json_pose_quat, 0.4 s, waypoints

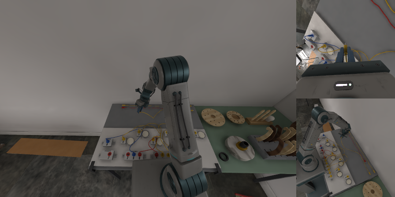R 505 178 169, -12 34 -93, 68 -66 -32, 11. Base. Camera 6 144 784, 72 -5 -69, -7 -100 0
{"arm": {"position": [0.505, 0.178, 0.169], "rotation": [0.182, -0.911, -0.371, -0.009], "gripper": 0.011}, "base": [0.000, 0.000, 0.000]}

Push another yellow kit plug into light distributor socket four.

{"arm": {"position": [0.407, 0.070, 0.162], "rotation": [0.119, -0.958, -0.214, 0.148], "gripper": 0.000}}
